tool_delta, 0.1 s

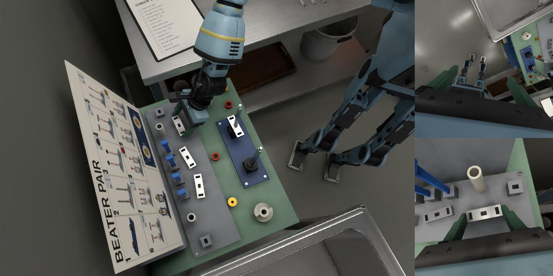R -102 817 344, -49 84 -23, -43 0 90, 75. L 483 374 103, 0 100 0, -94 0 34, 110. Base. Camera 1629, -1 94 34, 100 1 0

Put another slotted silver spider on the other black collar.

R516494465500500500490 L500500500 B500500500
